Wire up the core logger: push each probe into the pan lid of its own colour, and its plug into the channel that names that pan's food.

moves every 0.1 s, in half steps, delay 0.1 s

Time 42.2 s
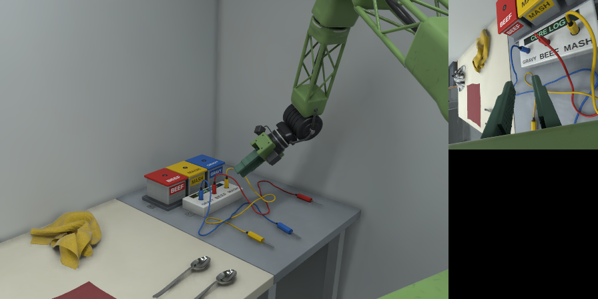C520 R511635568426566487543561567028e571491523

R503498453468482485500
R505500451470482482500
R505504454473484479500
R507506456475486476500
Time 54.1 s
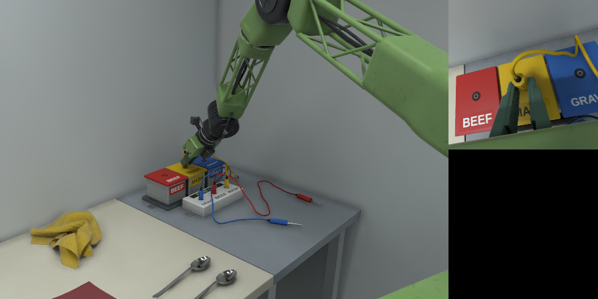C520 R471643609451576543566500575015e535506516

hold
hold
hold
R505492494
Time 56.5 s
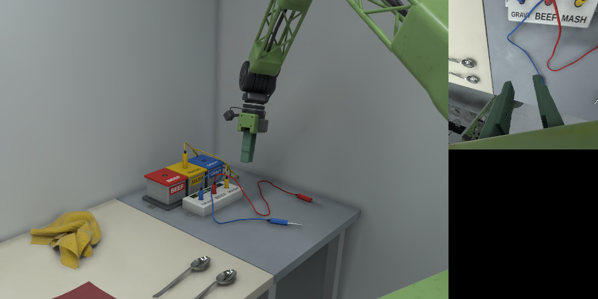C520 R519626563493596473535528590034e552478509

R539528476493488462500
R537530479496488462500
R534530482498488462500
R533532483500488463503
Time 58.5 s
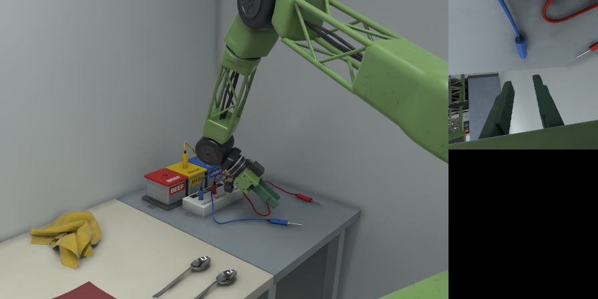C520 R544651552575564483522500598026e525510512

R519564503
R509548502500502500500
R502524501
R500508500
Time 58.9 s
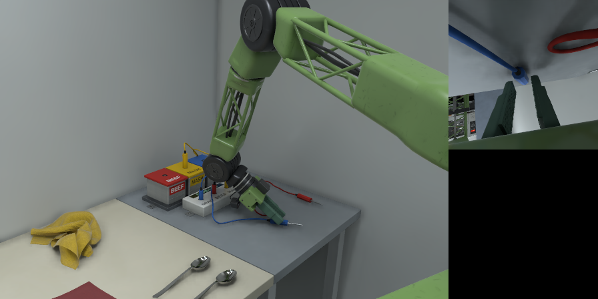C520 R548664553574564479527500596027e527522517

hold
R500500500500500500474
hold
hold
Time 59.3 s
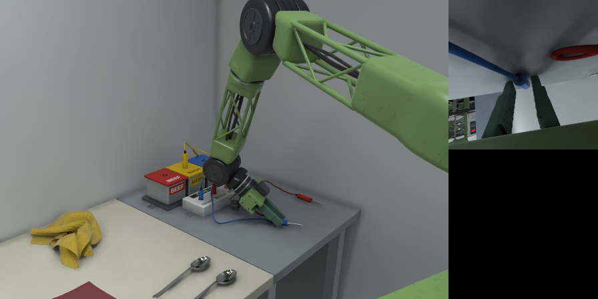C520 R548666553574564479527500596027e527523518

hold
hold
hold
hold
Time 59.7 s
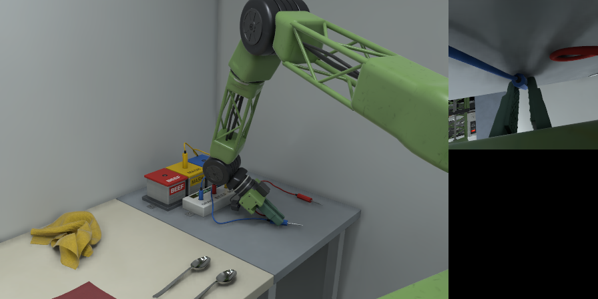C520 R548666553574564479527500596015e527523518

hold
R495478506499502507500
R491454511497504513500
R487424515497508519500
R483410520498510524500
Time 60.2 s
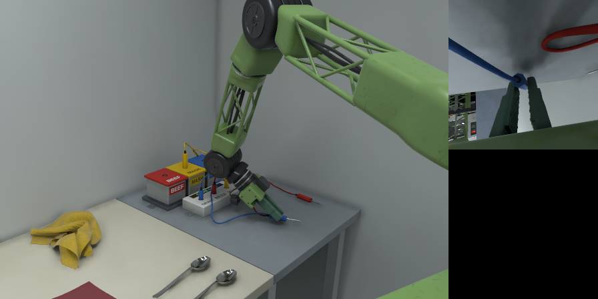C520 R547661554571567478528502596015e529518517

R482400524497510529500
R483398523497508529500
R479400527498506530500
R478402531501506533500
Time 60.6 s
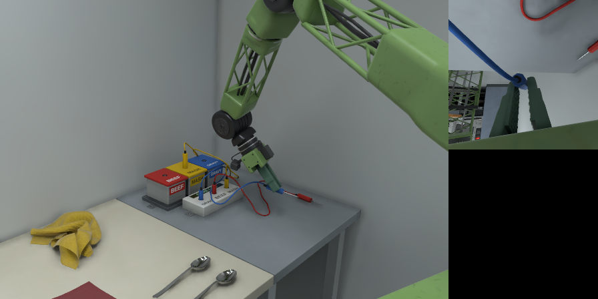C520 R543640558555579472533510594015e538497514

R474410543503506537500
R466422558504504538500
R460438571506502536500
R457452581507500538500
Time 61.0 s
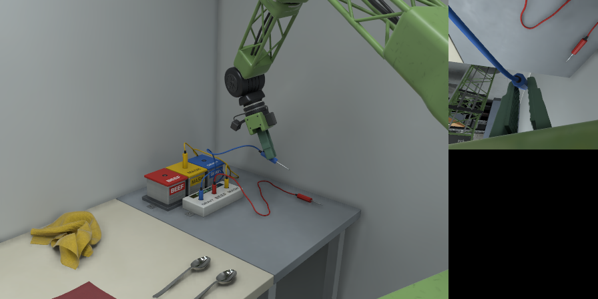C520 R536619570529592472532518593015e550480510

R453468589510500538500
R453478592511498536500
R452482593513496534500
R453482592514496536500
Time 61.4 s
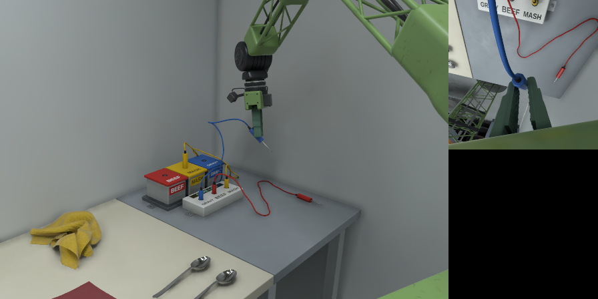C520 R526612588504598479526519595015e556483514

R453482589515496534500
R451484587517494533500
R447488586517494533500
R445490582517492533500
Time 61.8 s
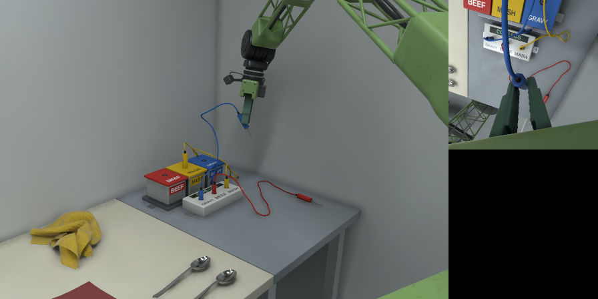C520 R516607607481598489518514597015e559490519

R436498572518490534500
R425504560518490534500
R415516538515488531500
R409526520512488529500
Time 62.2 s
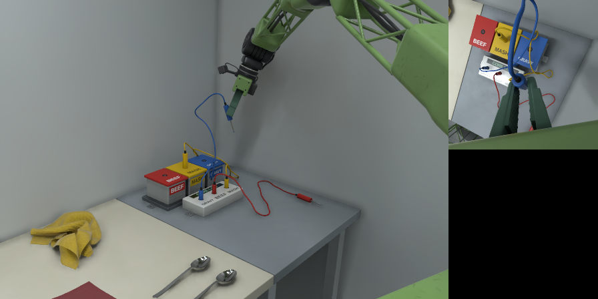C520 R504606620461592497509507599015e560498523

R412544504508488525500
R426556497506490524500
R452572498504494520500
R477578496501498517500
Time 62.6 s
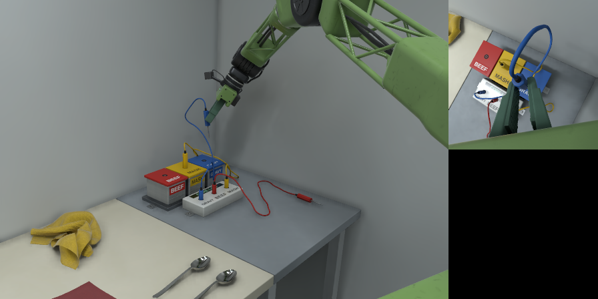C520 R486613623445583499500501600015e555509525

R493570496501498514500
R500554500501500508500
R503528500499500504500
R501510498
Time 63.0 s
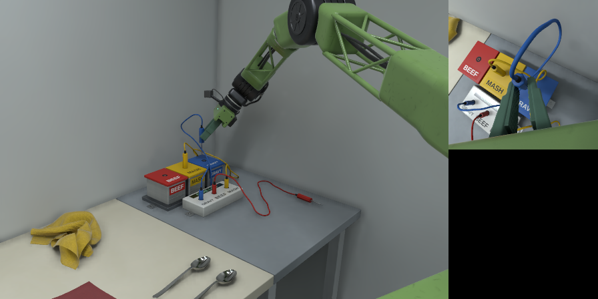C520 R483628623436577499499500600015e555520529

R498502499500500500500
R498500499
R500500500
R506502505504500495500
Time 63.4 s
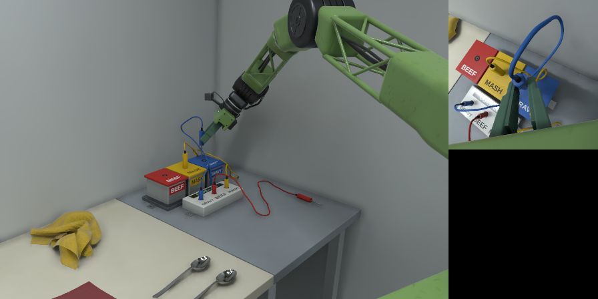C520 R483628622436577499498500600015e555520529

R508504512511500491500
R513504519517500483500
R516508524523502480500
R519510527524502478500
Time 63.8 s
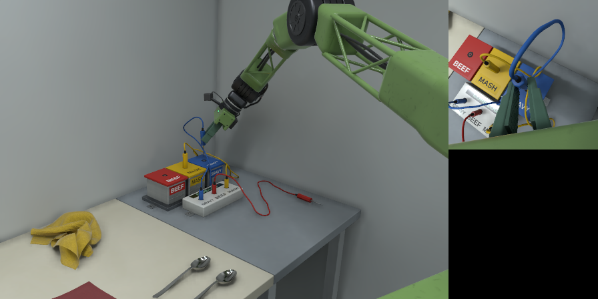C520 R485629625441581504498493600015e554518528

R520510525524500478500
R513504516512496489500
R502498501497494500500
R493496489484492510500
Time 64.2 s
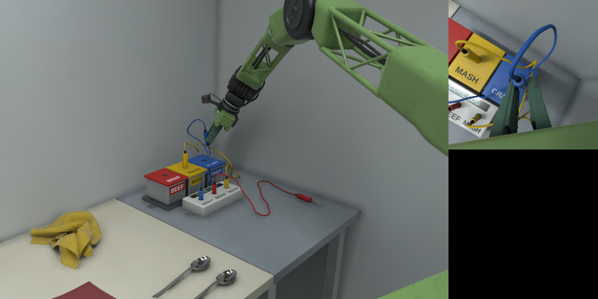C520 R488631630452586516496479598015e552516527

R487492481479488516500
R487490481476488519500
R490492484477488520500
R493494486483490517500
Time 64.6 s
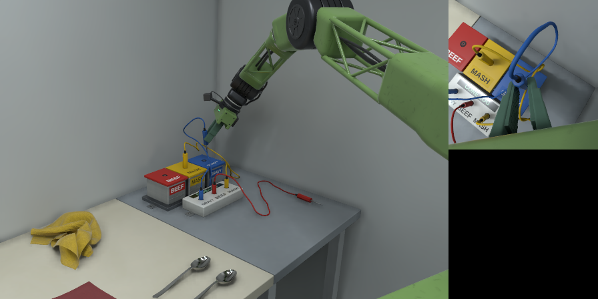C520 R486629626443582501490492599015e554522529

R493496489488492511500
hold
R498500499
R501500498
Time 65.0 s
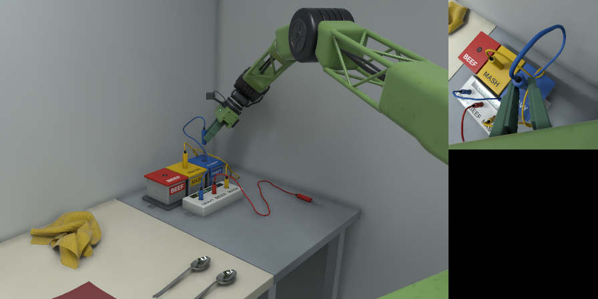C520 R485628624437577490484500599015e556529532

hold
hold
hold
R500510500
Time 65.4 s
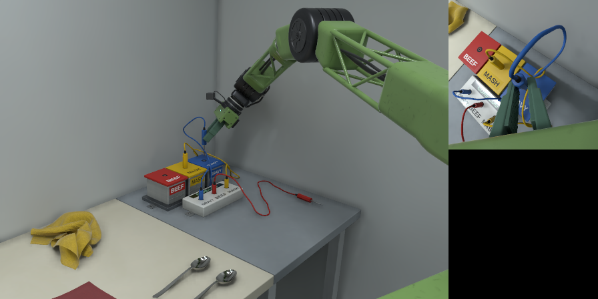C520 R485629624437577490485500599015e556529532

R499522502
R499526502
R500520500
R500510500
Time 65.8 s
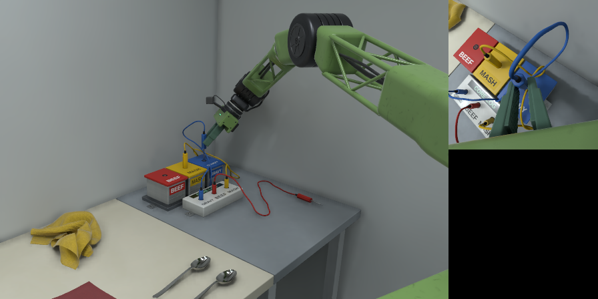C520 R485633624437577490484500599015e556532532

hold
R500500500
hold
R500502500
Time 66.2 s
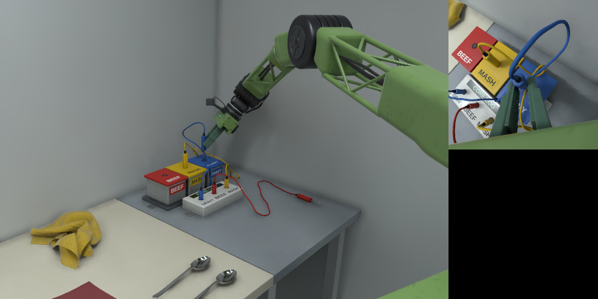C520 R485634624437577490485500599015e556533532

R500512500
R500522500
R500528500
R500528500
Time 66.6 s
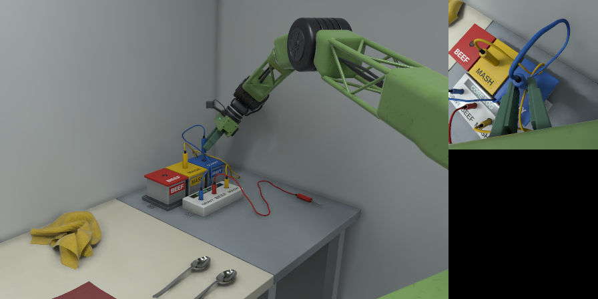C520 R485636624437577490484500599015e556534533

R500530500
R500530500
hold
R500522500
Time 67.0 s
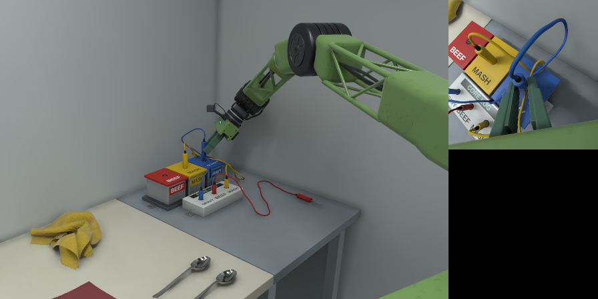C520 R485639624436576490485500599015e556537533

hold
hold
R500508500
R500502500500500497513
R500500500
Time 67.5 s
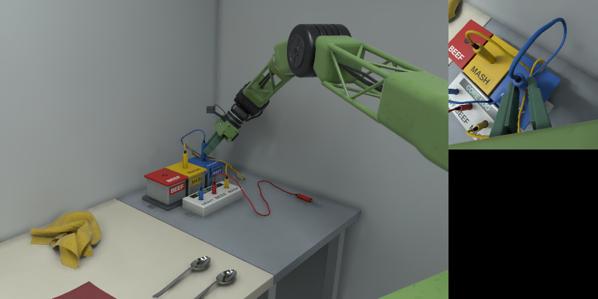C520 R485640624436576490485500599015e556538533

hold
hold
R500500500500502500500
R506500500500508500500
